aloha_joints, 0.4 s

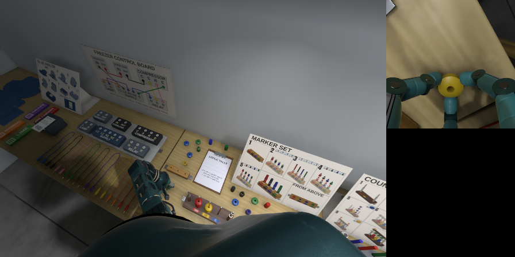R joints 4 19 57 -34 -99 -56, 427 -85 795, 0 -1 -100, 59 80 0, 28, tips 0 -22 152, 19 11 152, -20 11 152. Torso joints 799. Base. Head -35 52. Camera 92 -43 1687, 50 -35 -79, -57 -82 0
[0.068, 0.329, 1.003, -0.586, -1.725, -0.976, 0.19, 0.000, -0.022, 0.152, 0.019, 0.011, 0.152, -0.020, 0.011, 0.152, 0.799, 0.000, 0.000, 0.000, -0.610, 0.907]

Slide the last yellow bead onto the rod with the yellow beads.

[0.076, 0.293, 1.180, -0.606, -1.837, -1.063, 0.09, 0.000, -0.013, 0.149, 0.007, 0.004, 0.147, -0.008, 0.004, 0.146, 0.799, 0.000, 0.000, 0.000, -0.608, 0.907]
